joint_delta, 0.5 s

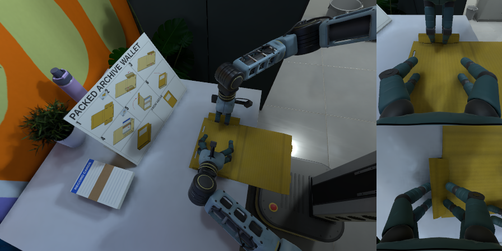R joints 52 25 -63 84 58 -90 -39, 495 -91 18, 1 8 -100, 1 100 8, 23, tips 18 -20 131, 19 20 132, -19 15 129, -19 -20 132. L joints 30 25 -38 75 94 -68 12, 495 34 30, -1 -86 -52, -100 1 0, 79, tips 18 48 131, 19 -48 131, -19 -49 131, -19 47 131. Torso joints 646. Base. Camera 451 286 644, 25 -43 -87, -95 -29 -13

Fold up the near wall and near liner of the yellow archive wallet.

R504486490479493496499485t500503499i500499499m500506504r500504499 L499496497490497502494499t500500500i500500500m500500500r500502500 T499 B500500500
